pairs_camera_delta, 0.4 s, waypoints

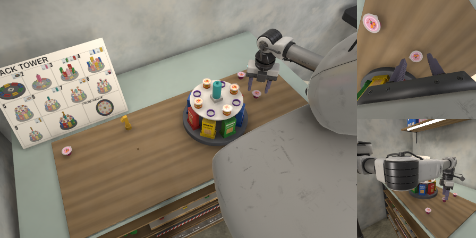R 316 -121 1094, 5 62 78, 96 18 -21, 54. Base. Camera 862, -6 -62 -78

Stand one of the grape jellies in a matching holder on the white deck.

position x=+1 y=+17 z=+21 | base forward=+0 left=+0 turn_left=+0.0
